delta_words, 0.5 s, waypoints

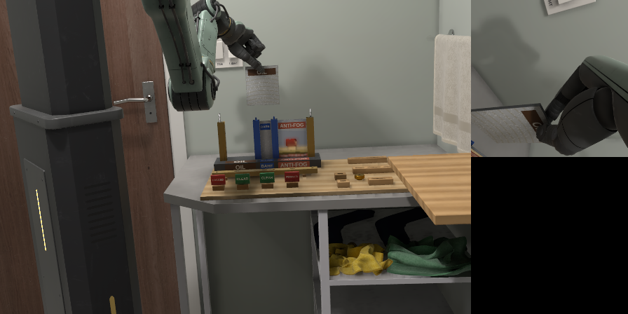R 68 118 1713, 64 77 4, 14 -17 98, 0, tips 19 44 148, 23 61 150, 8 54 76, -13 52 67. Base. Camera 444, -2 23 97, 100 7 0

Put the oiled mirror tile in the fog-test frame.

R left 80 down 23 near 7 tipaway 0t501511496i502488496m500499501r500500500 B500500500
